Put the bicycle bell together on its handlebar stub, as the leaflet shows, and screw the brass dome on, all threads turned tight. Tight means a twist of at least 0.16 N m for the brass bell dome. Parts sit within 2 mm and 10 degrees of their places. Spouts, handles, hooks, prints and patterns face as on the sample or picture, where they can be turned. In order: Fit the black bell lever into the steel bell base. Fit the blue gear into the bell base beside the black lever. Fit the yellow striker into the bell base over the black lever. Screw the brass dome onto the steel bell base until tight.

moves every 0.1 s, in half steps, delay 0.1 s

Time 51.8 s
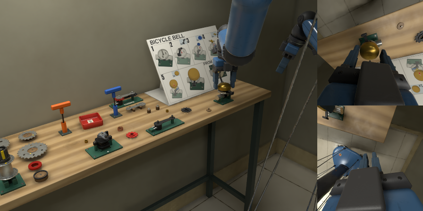C525 R627619580469594516544500590014e656587495 L568633574500600500401500484064e563570495

hold
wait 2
L500500500500454500500
L500500500500408500500
L501500498500392500500
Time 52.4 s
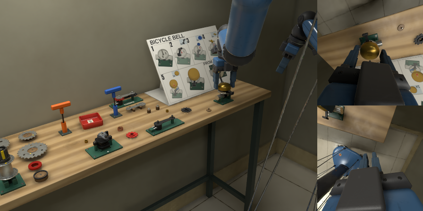C525 R627619580469594516544500590014e656587495 L568633574500600500408500461064e563570495

L501500498500390500500
L500500500500390500500
L500498500500392500500
L500498500500392500500
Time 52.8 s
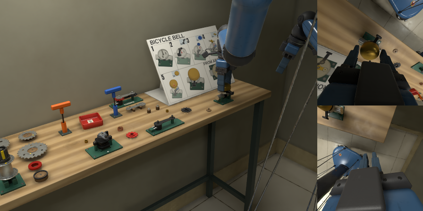C525 R627619580469594516544500590014e656587495 L568634574500600500467500406064e563570494

L500500500500392500500
L500500500500390500500
L500500500500390500500
L500500500500392500500
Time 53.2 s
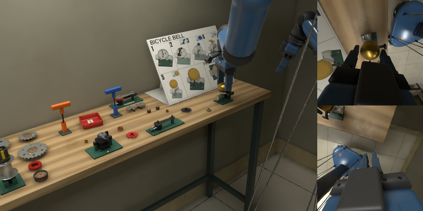C525 R627619580469594516544500590014e656587495 L568634574500600500548500412064e563570494

L501500498500392500500
L501500498498392499500
L500498500498390499500
L499498502500390500500
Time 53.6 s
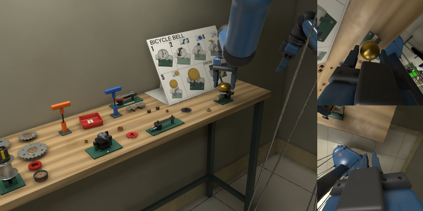C525 R627619580469594516544500590014e656587495 L568634574500600500597500476064e563570494

L500500500500392500500
L501500498500392500500
L499500497500392500500
L498500499500392500500
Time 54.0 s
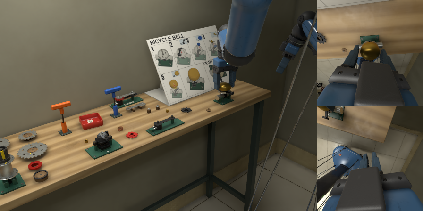C525 R627619580469594516544500590014e656587495 L568634574500600500583500555064e563570494

L500500500500392500500
L500500500500390500500
L500500500500390500500
L500498500500392500500
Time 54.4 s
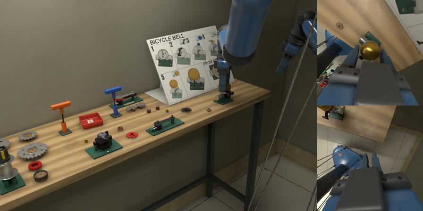C525 R627619580469594516544500590014e656587495 L568634574500600500515500599064e563570494

L500498500500400500500
L500500500500438500500
L500500500500478500500
hold
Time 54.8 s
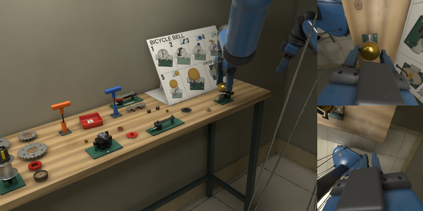C525 R627619580469594516544500590014e656587495 L568634574500600500458500591064e563570494

L500500500500500500489
hold
hold
hold
hold
